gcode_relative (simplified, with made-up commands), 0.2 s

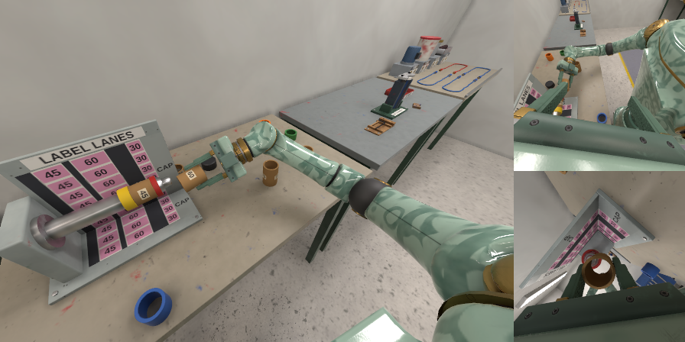R 550 -20 115, -2 96 -29, -57 -25 -78, 47. L 329 170 366, 11 -85 -52, -98 0 -21, 110. Base. Camera 180 -33 449, 67 -29 -68, -40 -92 0

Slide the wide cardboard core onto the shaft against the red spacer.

T1 G91 G1 X9.1 Y4.7 Z2.5 A3.4 B2.1 C-1.8 S41.2
